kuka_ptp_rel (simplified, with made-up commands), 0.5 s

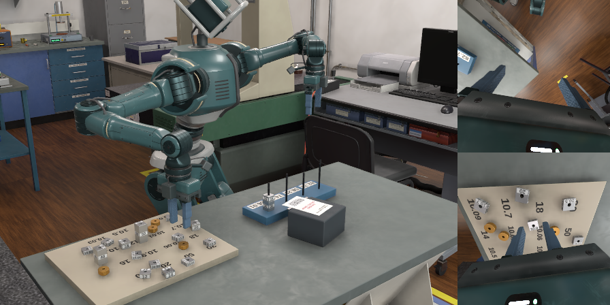R joints 103 114 -109 106 -97 86 -80, 242 -571 69, -1 0 -100, 96 -27 -1, 36. L joints 107 48 -94 118 -75 93 -109, 381 169 209, 0 0 -100, 0 100 0, 110. Torso joints 408. Base. Camera 879 -1665 678, -39 86 -32, 91 41 -1

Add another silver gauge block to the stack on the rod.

R: PTP_REL {A1 -0.48, A2 0.82, A3 -0.47, A4 -0.72, A5 -0.42, A6 -1.40, A7 -1.74}
